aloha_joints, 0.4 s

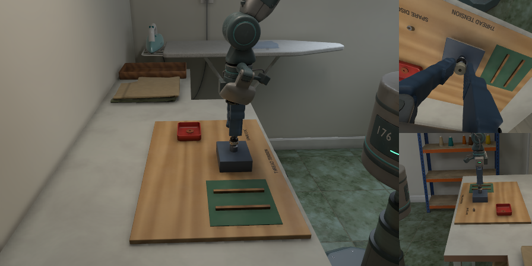R joints 11 43 103 0 34 2, 575 -106 113, 0 0 -100, 22 98 0, 22. Torso joints 253. Camera 873 569 472, -26 -86 -45, -96 29 -1
[0.192, 0.747, 1.792, -0.002, 0.593, 0.030, 0.24, 0.253]

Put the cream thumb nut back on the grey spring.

[0.202, 0.759, 1.768, 0.006, 0.604, 0.926, 0.00, 0.253]
